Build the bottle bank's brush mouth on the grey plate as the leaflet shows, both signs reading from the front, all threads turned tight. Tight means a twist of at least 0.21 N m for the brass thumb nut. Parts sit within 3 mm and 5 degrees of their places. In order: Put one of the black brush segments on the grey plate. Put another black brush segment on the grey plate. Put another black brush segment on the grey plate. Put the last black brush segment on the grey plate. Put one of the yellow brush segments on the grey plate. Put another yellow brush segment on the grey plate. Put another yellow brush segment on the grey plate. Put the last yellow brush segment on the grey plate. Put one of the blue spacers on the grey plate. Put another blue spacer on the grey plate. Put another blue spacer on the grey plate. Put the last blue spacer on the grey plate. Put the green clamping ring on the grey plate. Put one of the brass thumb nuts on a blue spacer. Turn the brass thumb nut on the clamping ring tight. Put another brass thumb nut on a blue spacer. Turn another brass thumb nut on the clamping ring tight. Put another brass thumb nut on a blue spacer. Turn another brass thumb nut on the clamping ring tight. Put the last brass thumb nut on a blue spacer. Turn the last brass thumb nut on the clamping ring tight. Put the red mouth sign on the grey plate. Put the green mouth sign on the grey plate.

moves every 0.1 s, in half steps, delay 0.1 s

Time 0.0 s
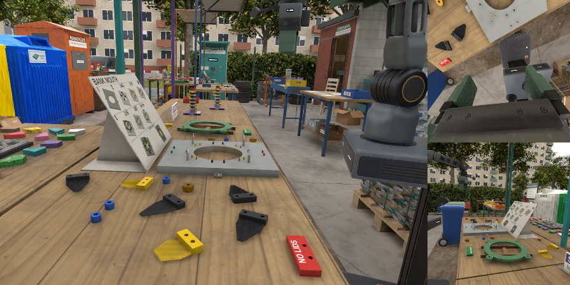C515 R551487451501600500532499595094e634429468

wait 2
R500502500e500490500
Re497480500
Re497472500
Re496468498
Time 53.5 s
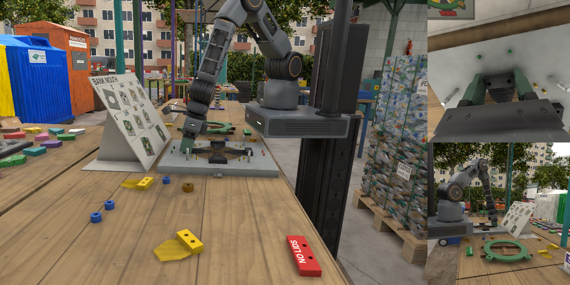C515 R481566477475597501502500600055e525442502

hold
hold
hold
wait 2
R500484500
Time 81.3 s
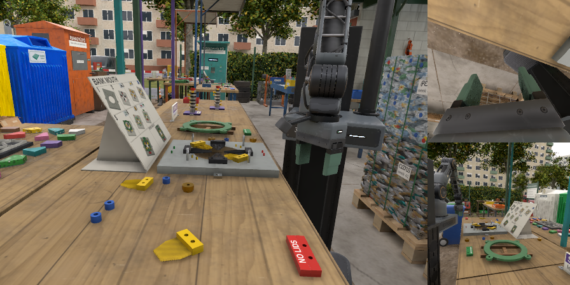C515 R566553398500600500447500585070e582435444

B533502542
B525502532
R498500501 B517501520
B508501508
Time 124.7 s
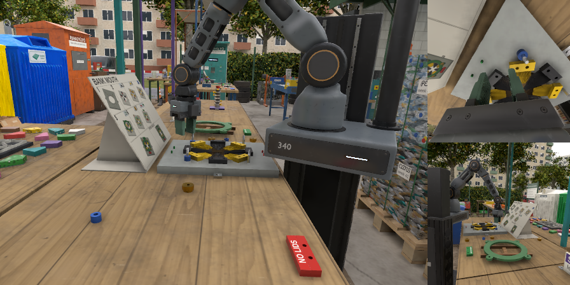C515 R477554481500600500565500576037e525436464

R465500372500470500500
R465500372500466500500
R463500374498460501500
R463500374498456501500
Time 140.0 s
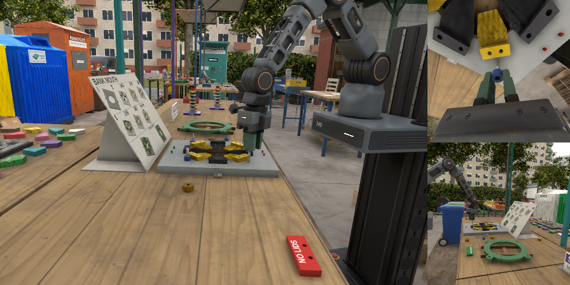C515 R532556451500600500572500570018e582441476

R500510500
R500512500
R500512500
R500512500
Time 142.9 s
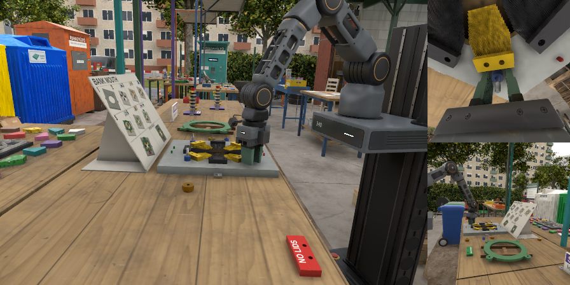C515 R532566451500600500572500570027e577448474

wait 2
R500486500
R500470500500500500509
R501450502
R501440504
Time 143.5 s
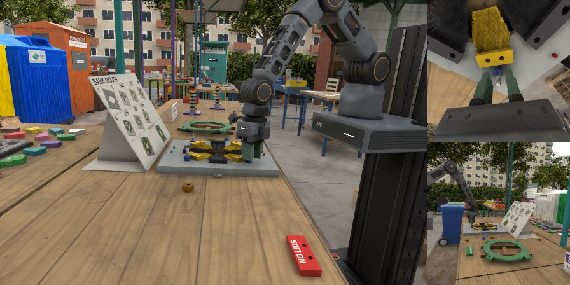C515 R532560451500600500572500570027e580443475

R497458518500498500500
R494484536500494500500
R491498566500490500500
R487500593501484502500
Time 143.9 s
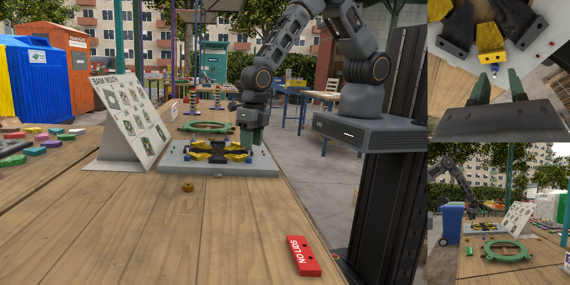C515 R531555459500600500569501573036e582439480

R484500614501474502500
R482500623502466499500
R481500629502460499500
R481500629501454502500
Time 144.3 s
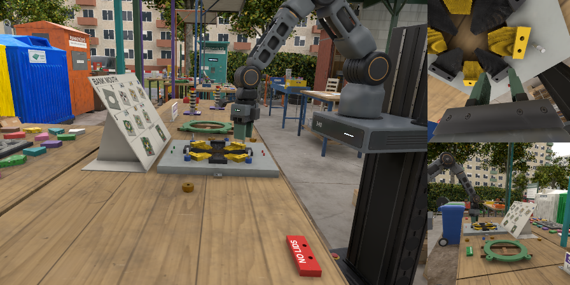C515 R527554486500600500549501587036e580438494

R483500631501452502500
R483500631503452500500
R481500629503458500500
R483502625502466499500
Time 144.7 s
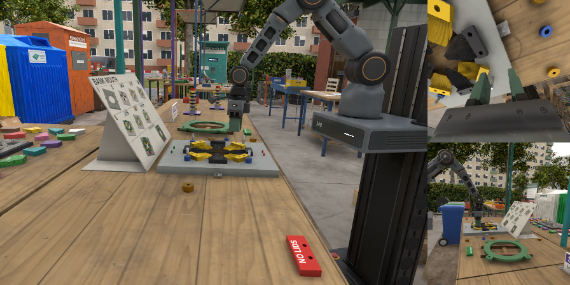C515 R523555517499600499513501599036e578439508

R484510611502476499500
R486522591503484500500
R490538559501490502500
R493548532
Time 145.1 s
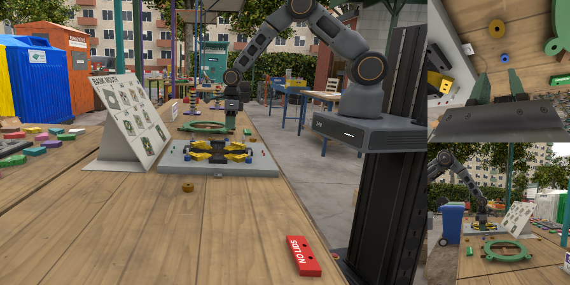C515 R520559534499600499502501600036e575445519

R496540514502498499500
R500522503
R502510499
hold
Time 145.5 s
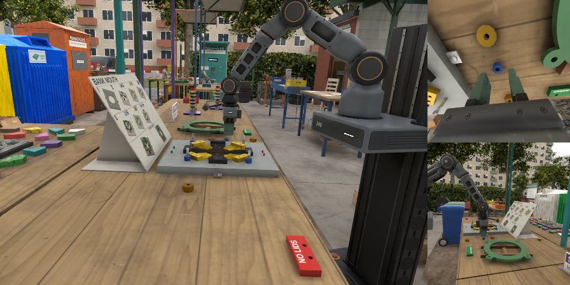C515 R520565536500600500501500600036e572449520

R499502498
hold
R500500500
hold
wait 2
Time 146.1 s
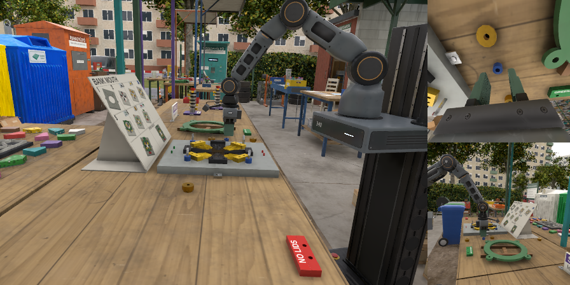C515 R520566535500600500501500600036e572450520

R502508499
R503516500
R503524500
R503526500
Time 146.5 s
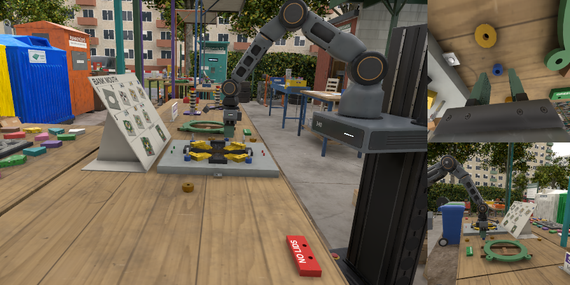C515 R520569535500600500501500600036e571451521

R502522499
R500514500
R500506500
R500502500
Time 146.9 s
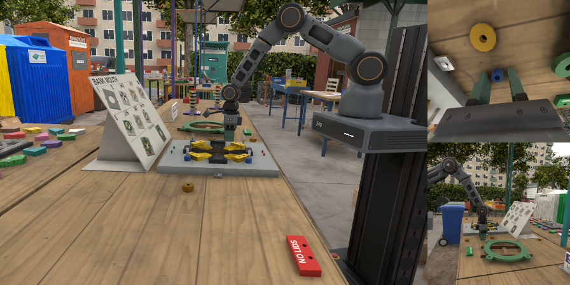C515 R521572535500600500501500600036e569454521

hold
R500500500500500500474
hold
R500500500
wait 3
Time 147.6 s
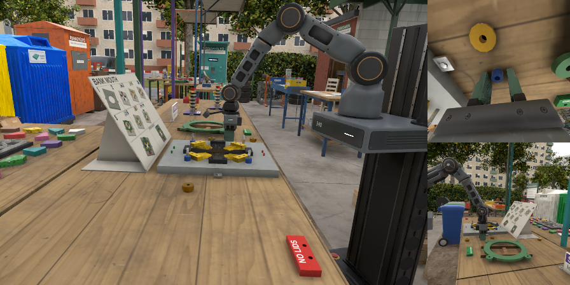C515 R521572535500600500501500600023e569454521

hold
hold
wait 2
R500486500
R500468497500498500500
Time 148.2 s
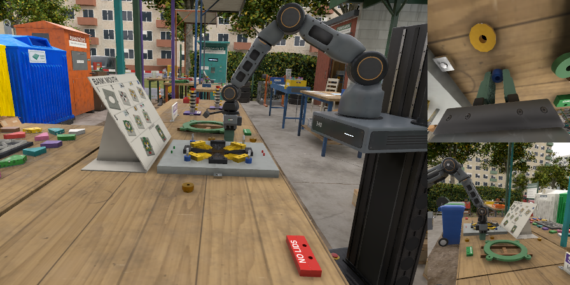C515 R521572535500600500501500600018e570453521

R504440486500492500500
R512420471500484500500
R520422446500466500500
R527440421500450500500
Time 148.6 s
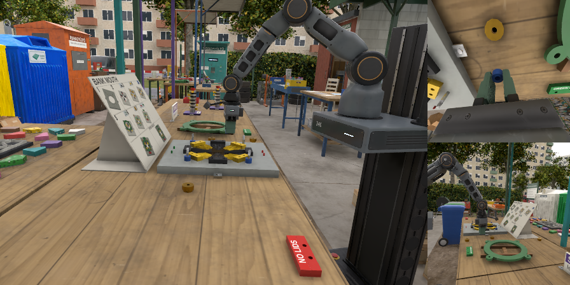C515 R522558531499600500492500600018e577441516

R535468402500436500500
R538490397500430500500
R531502407499438498500
R526506425499452498500
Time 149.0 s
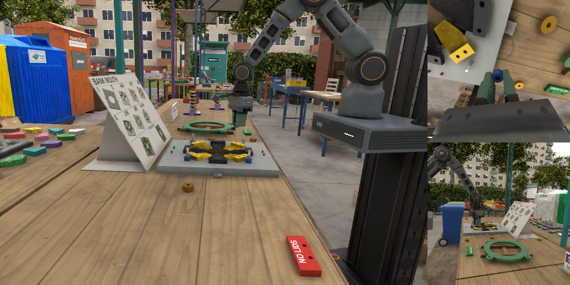C515 R530552508500600500442500582018e583434505

R517510452500470500500
R508510475500484500500
R503508492
hold
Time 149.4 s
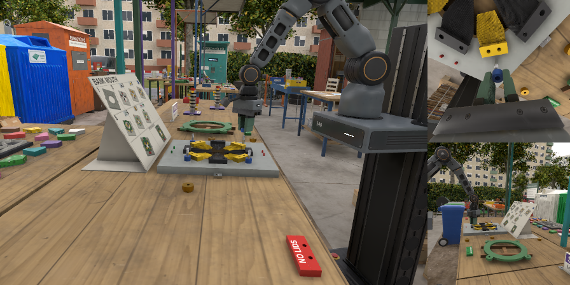C515 R533554501500600500430500572018e583434501

hold
hold
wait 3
R500502500
R500506500
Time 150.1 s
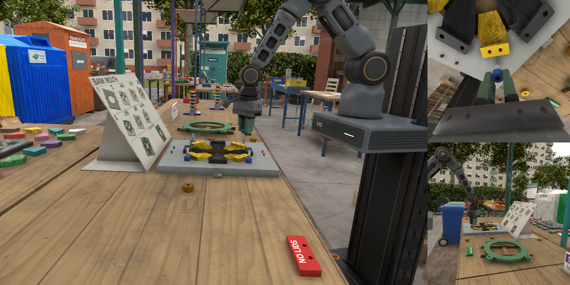C515 R533554501500600500431500572018e583434502

R500508500
R500508500
R500508500
R500510500
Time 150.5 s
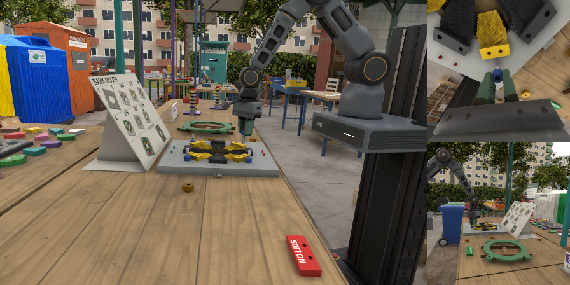C515 R533556501500600500431500572018e581435501

R500512500
R500512500
R500512500
R500510500
